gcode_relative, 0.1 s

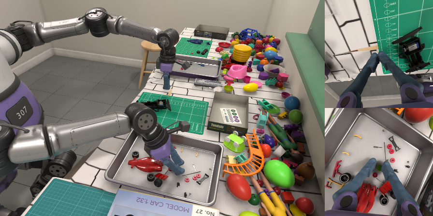R 752 -140 22, 51 5 -86, 10 -99 0, 16. L 667 274 50, 0 0 -100, -3 -100 0, 0. Camera 757 -616 573, -10 81 -58, 99 13 2

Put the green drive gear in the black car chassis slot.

T1 G91 G1 X0.2 Y-0.9 Z-0.2
T2 G91 G1 X0.0 Y0.0 Z0.0 A0.0 B0.0 C0.0 S0.2
